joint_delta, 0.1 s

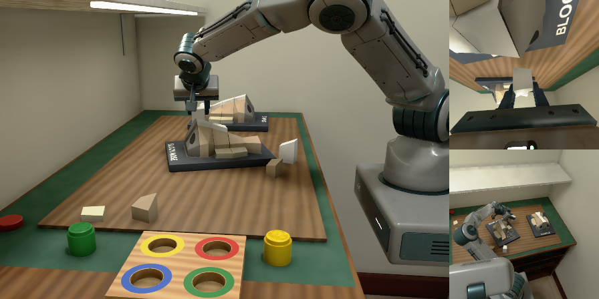R joints -46 50 -70 100 5 44 -109, 590 -149 108, 8 -70 -71, 99 12 -1, 34. Torso joints 389. Base. Camera 409 924 334, 10 -95 -30, -99 -10 0

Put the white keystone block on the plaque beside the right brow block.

R381451438624466452500466 B500500500
